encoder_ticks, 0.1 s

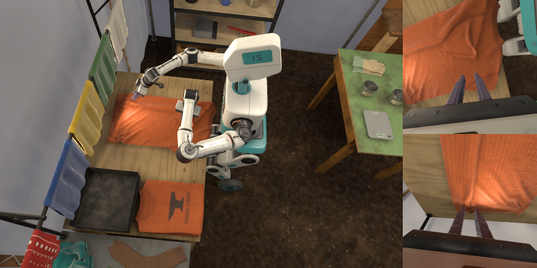R joints 83 11 -71 68 52 -85 57, 677 -58 921, 52 -1 -86, 7 100 3, 28. L joints 107 33 -88 123 -76 95 -11, 344 107 944, 8 5 -100, -98 20 -7, 29. Torso joints 282. Base. Camera 264 866 2304, -1 -46 -89, -99 -9 6
2997,2174,1236,2819,2640,1083,2693,28,3265,2425,1049,3449,1181,3124,1925,29,282,0,0,2048

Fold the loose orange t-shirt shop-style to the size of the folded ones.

2999,2177,1252,2854,2660,1033,2727,28,3265,2465,1059,3445,1163,3134,1820,29,282,0,0,2048
